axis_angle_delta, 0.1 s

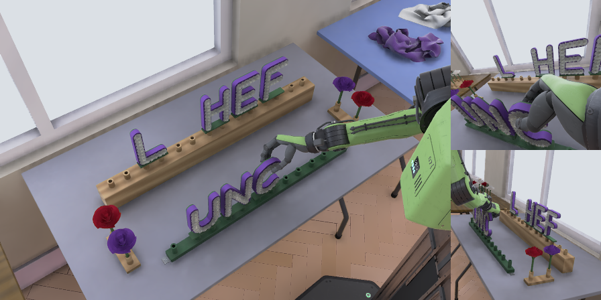R 404 -281 961, 53 51 -68, 71 -70 3, 33, tips 16 20 125, 20 68 126, 4 68 125, -13 67 121. Base. Camera 444 536 2055, 7 -61 -79, -99 -13 1

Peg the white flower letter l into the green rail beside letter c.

position: 0.2 -0.2 1.9; rotation: 0.71 0.06 0.71 0.6; gripper: 6.3; thumb: -0.1 -1.6 0.0; index: 0.0 2.0 0.0; middle: 0.0 1.9 0.1; ring: 0.0 1.6 0.1
base: 0.0 0.0 0.0
